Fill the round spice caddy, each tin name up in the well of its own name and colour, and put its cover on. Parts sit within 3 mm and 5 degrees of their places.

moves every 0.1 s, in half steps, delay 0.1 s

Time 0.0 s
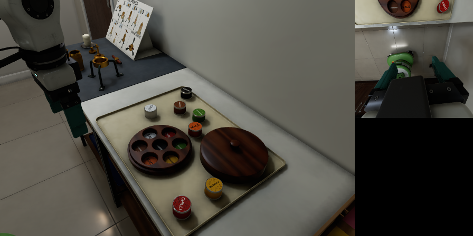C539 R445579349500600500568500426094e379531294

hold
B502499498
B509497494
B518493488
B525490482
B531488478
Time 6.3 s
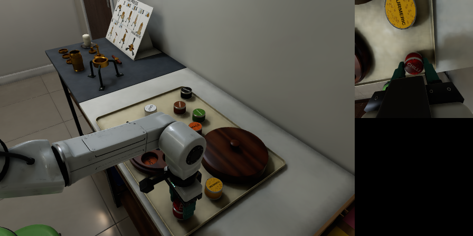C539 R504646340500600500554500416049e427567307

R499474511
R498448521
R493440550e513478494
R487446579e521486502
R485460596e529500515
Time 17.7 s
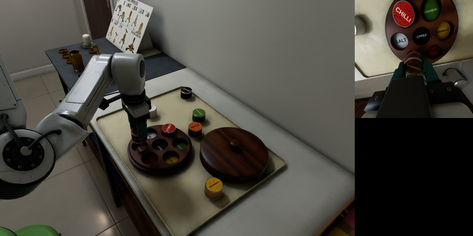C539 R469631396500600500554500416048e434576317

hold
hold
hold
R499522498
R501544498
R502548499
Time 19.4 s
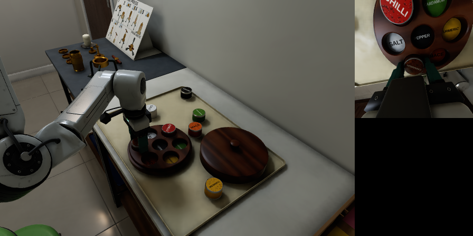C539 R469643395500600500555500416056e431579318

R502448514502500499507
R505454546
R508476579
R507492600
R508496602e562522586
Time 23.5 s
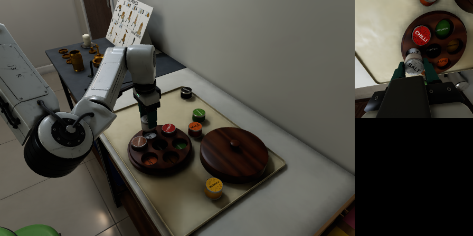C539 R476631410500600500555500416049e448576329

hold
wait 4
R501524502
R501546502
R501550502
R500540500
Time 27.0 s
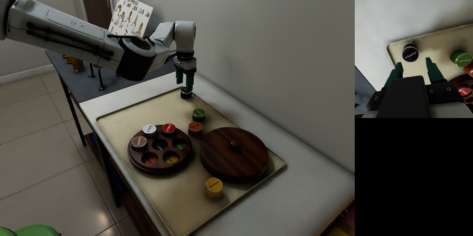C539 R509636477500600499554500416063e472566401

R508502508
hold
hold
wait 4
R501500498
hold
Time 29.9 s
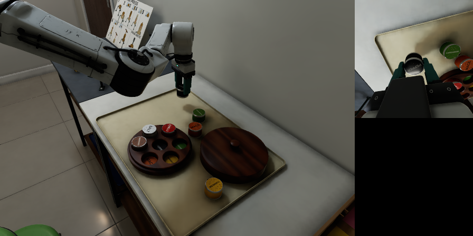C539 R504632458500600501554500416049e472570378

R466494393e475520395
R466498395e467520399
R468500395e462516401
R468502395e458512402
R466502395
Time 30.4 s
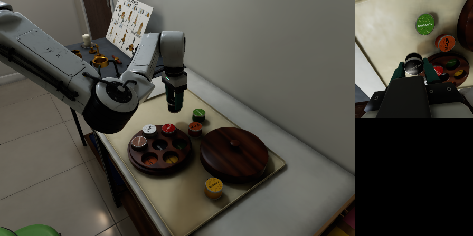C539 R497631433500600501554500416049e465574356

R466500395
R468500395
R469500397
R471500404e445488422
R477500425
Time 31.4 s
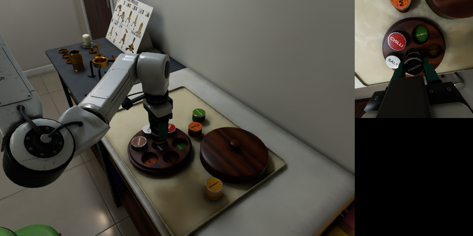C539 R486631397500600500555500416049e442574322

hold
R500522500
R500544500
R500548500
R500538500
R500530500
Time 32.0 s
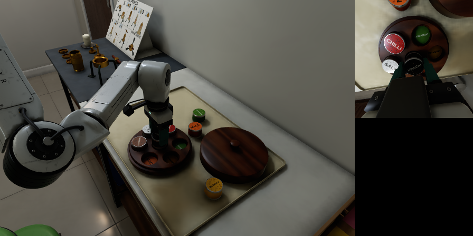C539 R486639396499600500554500416049e441576323

R500522500500500500510
R500510500499500498507
R500502500
R500500500500500500500
hold
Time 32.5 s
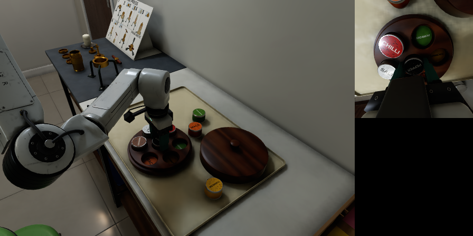C539 R486643397500600500555500416049e440578324

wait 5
R498500501
hold
hold
R500498500
hold
hold
R504476505
R510454512500500500507
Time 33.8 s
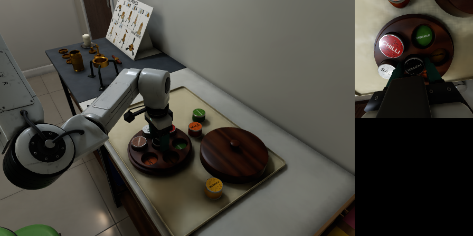C539 R486643397500600500555500416056e440578324

R528462534
R549486555e558492550
R558498567e564492563
R558498567e558492567
R558498567e555492570
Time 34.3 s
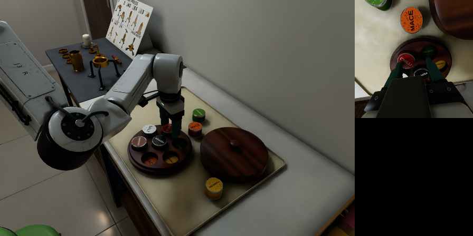C539 R496637409500600500555500416063e451576333

R559500569e551488571
R559500569e550486573
R558500567e546484574
R558500567e543482577
R558498565e537480579
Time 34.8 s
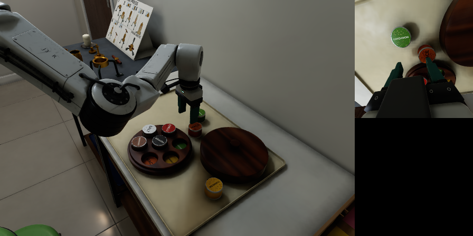C539 R512637427499600500555500416063e465573352

R550498559e530480570
R540498545
R524498525
hold
hold
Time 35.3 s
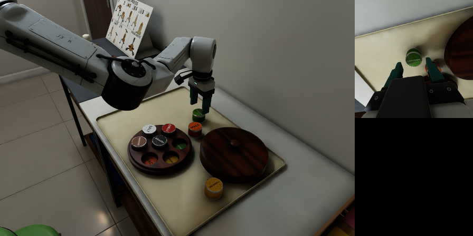C539 R522637438500600500555500416063e472568369

hold
hold
hold
R498522501
R498542501500500500475
R498546499
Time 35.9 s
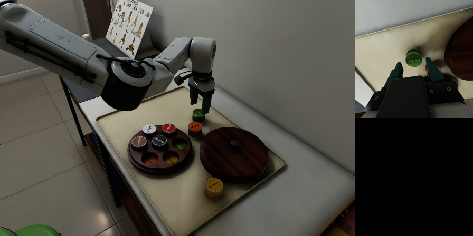C539 R522638438500600500555500416063e472569369

R501532498
R499518498
hold
hold
R500502500500500500490
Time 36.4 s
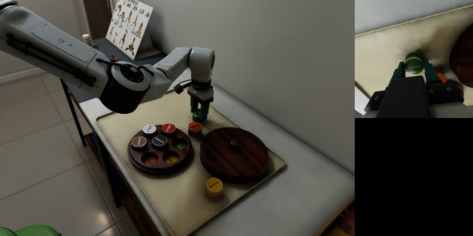C539 R522646438500600500555500416049e470572371

R500502500500500500490
R500496500
R497474497
R494446487e506480471
R484432467e501478446
R474438445e492486427
R465460429e477500417
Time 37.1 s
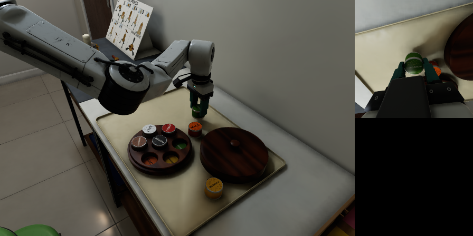C539 R520637435500600500555500416049e471569365

R460480418e465508414
R459494414e457512414
R459498412e454510417
R457500412e449508421
R460500416e446506426
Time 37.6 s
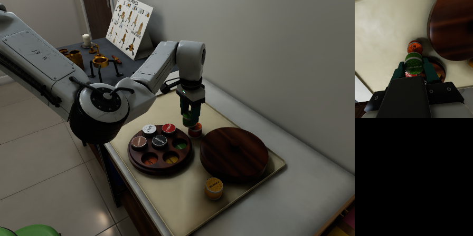C539 R509631411500600500555500416049e459571338

R466500433e455504442
R476500451
R487500475
R495498491
hold
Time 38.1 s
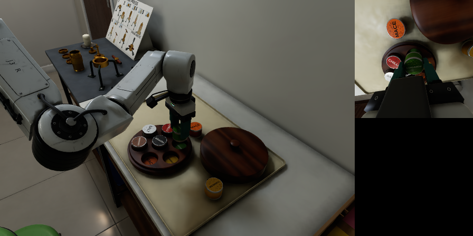C539 R502631398500600500555500416049e451572329

hold
hold
R502522499
R502546499
R500550500
R500540500
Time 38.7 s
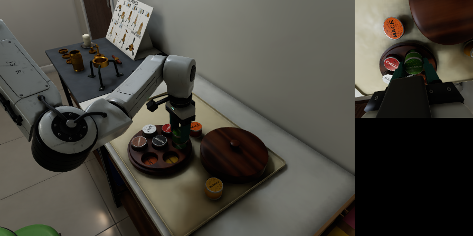C539 R503636398500600500555500416049e450574330

R500530500
R499522498500500500510
R499510498499500498507
hold
hold
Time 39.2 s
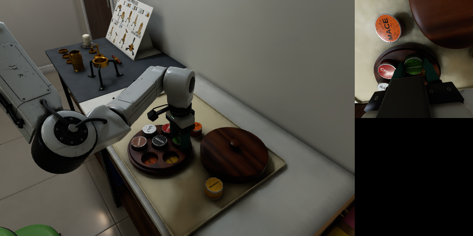C539 R503643398500600500555500416049e449577332

R500504500
hold
hold
hold
R503472503502500501500
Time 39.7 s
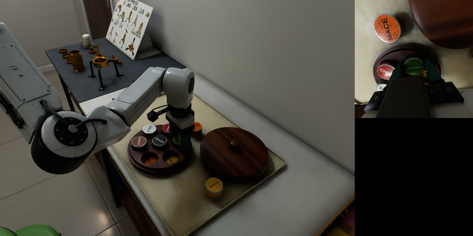C539 R503644398501600500555499416056e449577332

R507452510502500501507e520476496
R523460531
R537484552
R545498564
R547498564
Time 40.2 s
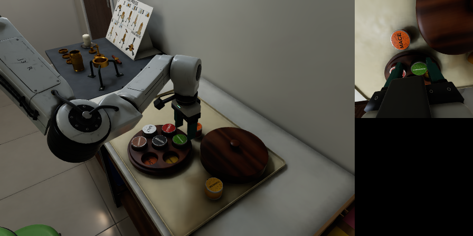C539 R510637408500600501555501416063e458573339

R543498556
R534498547
R520498528
hold
hold
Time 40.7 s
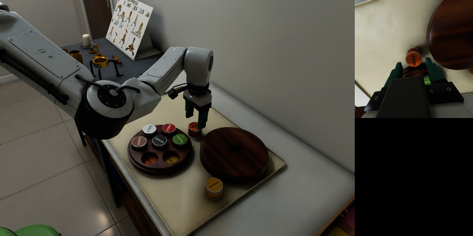C539 R517637417500600500554501416063e464572349

R500500500
hold
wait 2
R498522499e499502502
R498544499498500501475
R498546499
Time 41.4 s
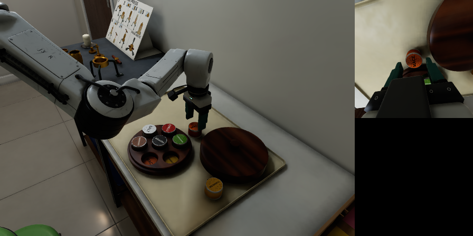C539 R517641417500600500554500416063e464572350

R500534500
R499518498
hold
R500500500
R500500500500500500490
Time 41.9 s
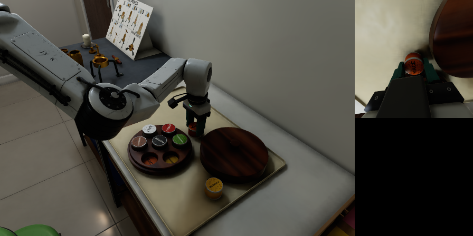C539 R517646417500600500555500416049e463574352

R500500500500500500490
R500494500500500500490
R497470497
R489444491
R474432474e493482454
R458436462500500500500e481484439
R445452447e466494431
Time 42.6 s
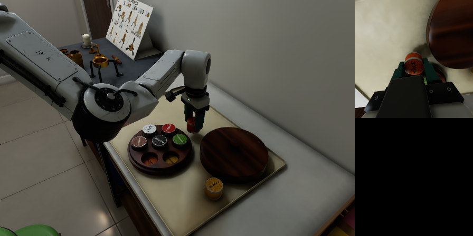C539 R514637415500600500555500416049e462572346

R435470439e453502430
R432486436e443508431
R430494437e438508434
R430500435e434508435
R430500435e430504437
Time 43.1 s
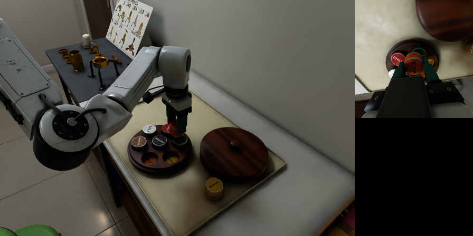C539 R498629400500600500555500416049e450572328

R432502434e427502440
R435504437e428498445
R446508449
R461510465
R478508481
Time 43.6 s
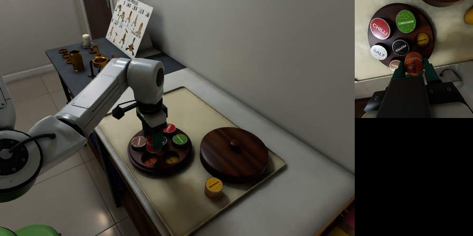C539 R481630383500600500554500416049e431573313

hold
hold
hold
hold
R500522500
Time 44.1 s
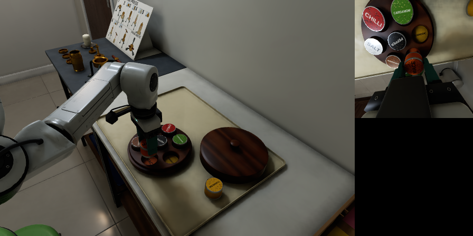C539 R478631381500600500555500416049e428573312

R500544500
R500550500
R500540500
R500530500
R500522500500500500510
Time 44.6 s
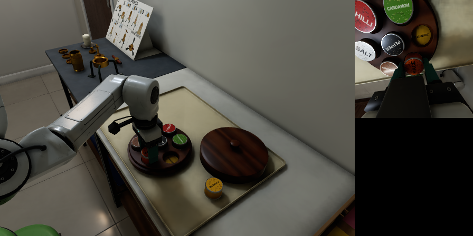C539 R478642381500600500554500416049e426577314

R500512500500500500507
hold
hold
hold
hold
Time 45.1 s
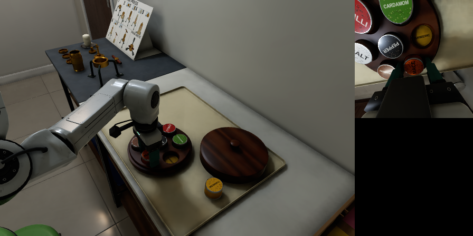C539 R478644381500600500554500416057e426577314

hold
hold
R500470500
R505444496501500498507
R531452483
R559476467
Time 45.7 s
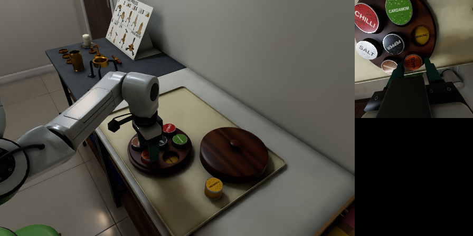C539 R481636379501600500554500416056e427574312

R578492459
R581496456
R583498456
R583498456e540472508
R583498456
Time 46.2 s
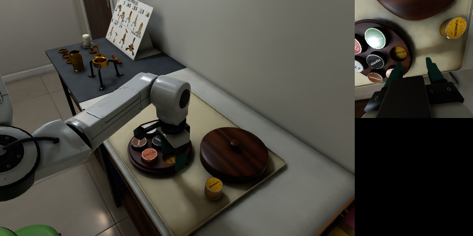C539 R500635369500600500555500416063e434570313

R583498454
R581502456
R579502457
R568506462
R552510471
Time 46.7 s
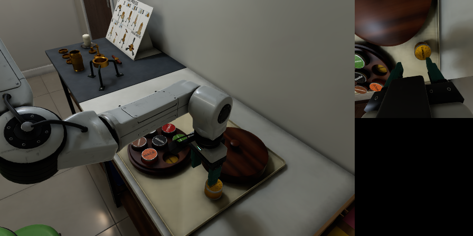C539 R521635358500600501555500416063e445564317

R529508484
hold
hold
hold
hold
R500522500e505504505
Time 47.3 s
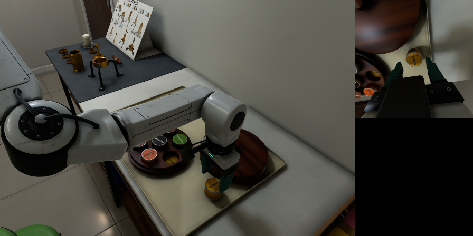C539 R527637355501600500555500416063e449563320

R500544500499500502475
R500546500
R500534500
R500518500
hold
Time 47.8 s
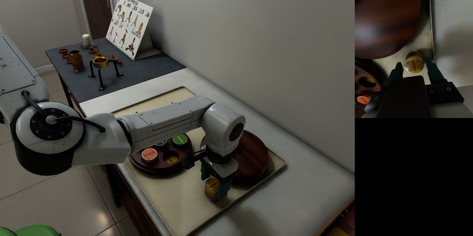C539 R527646355499600500555500416054e450566323

hold
R500500500500500500490
R500500500500500500490
R498496501
R493472504
R485448513
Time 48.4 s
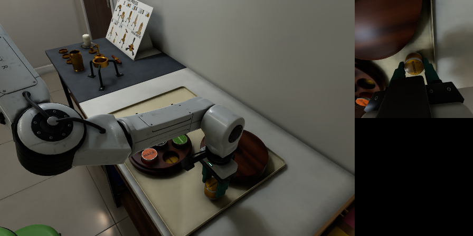C539 R526645355499600500555500416049e450566323

R470440527e484480473
R455446540e482484474
R443462549e480498481
R439476555e478508488
R435488558e479514493
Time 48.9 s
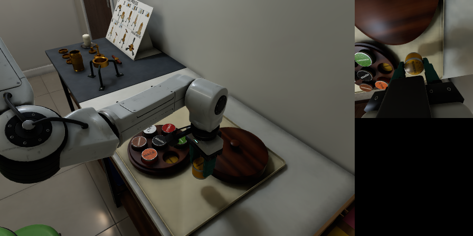C539 R516633364500600500555500416049e445563317

R435494558e482518497
R435498558e484522500
R437500557e487520504
R447500548e491516505
R460500536
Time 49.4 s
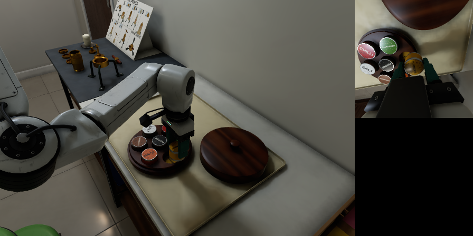C539 R499632379500600500555500416049e441568317

R478498519
hold
hold
hold
hold
R500522500
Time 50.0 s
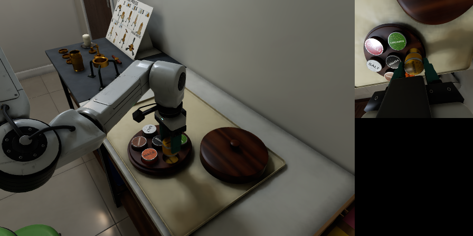C539 R495631383500600500555500416049e440570317

R502546499501500498500
R502550499
R500540500
R500530500
R500522500500500500510
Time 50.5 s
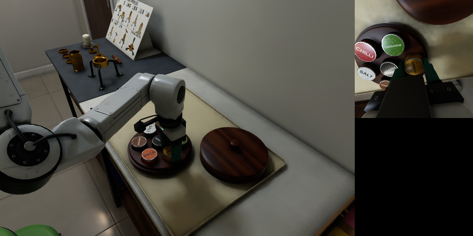C539 R495642383500600500555500416049e438574319

R500510500500500500507
hold
hold
hold
hold
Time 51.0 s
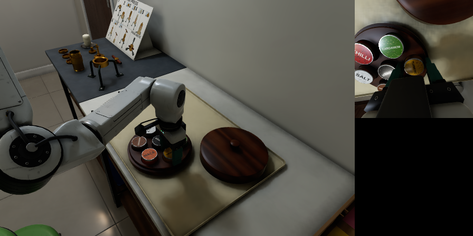C539 R496644383500600500555500416056e438575320

hold
hold
R504472501
R515446502498500501488
R547442505e546464508
R580456511e565462525
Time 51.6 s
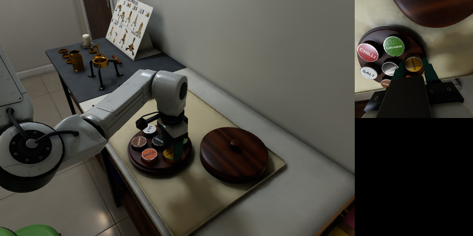C539 R500635383500600500555499416044e442571320

R601470513e572466542
R606482516e571472553
R610492515e569472560
R610498515e567472566
R608498513e562472572
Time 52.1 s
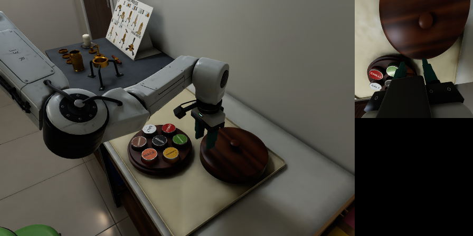C539 R525631387500600500554500416044e458565331

R601500513e557474575
R584498510
R562498507
R534500503
R513500501
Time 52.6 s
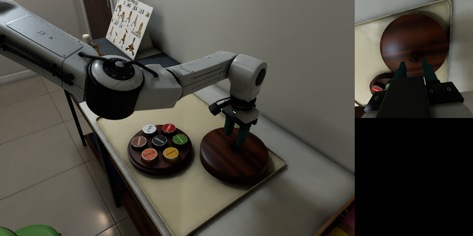C539 R547631390500600500555500416044e472558350

hold
hold
hold
hold
R500522500501500502500
R498544499502500501474
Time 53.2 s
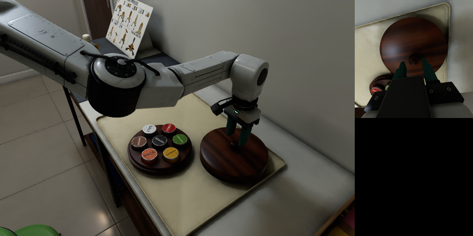C539 R547631390500600500555500416044e472558350

R498546501
R499532498
R500516500
hold
hold
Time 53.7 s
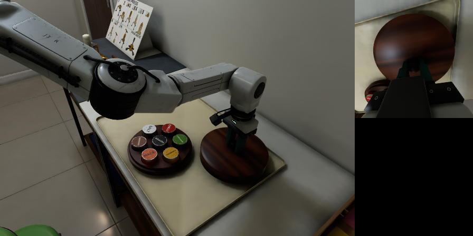C539 R547640390500600501555501416030e471562354

R500500500500500500490
R500500500500500500490
R498486501
R494462500e500482477
R482440501e497476459
R459428503e486480444
R436440508e474494437
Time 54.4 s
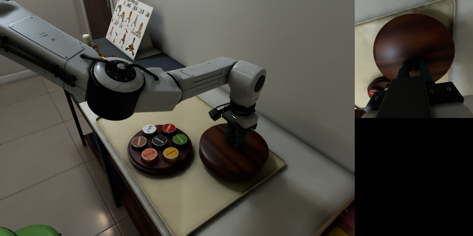C539 R545634390500600501554501416029e471559349

R419460508e464506438
R410482511e460518445
R406492512e457522450
R403498511e456524456
R403498511e456524461
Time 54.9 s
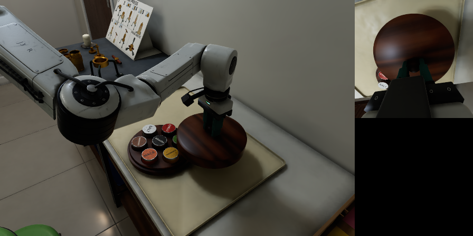C539 R525625392500600501554500416029e461561334

R403498511e457524466
R402498513e458524470
R404498513e459524474
R408498512e462522477
R419498508e468518482
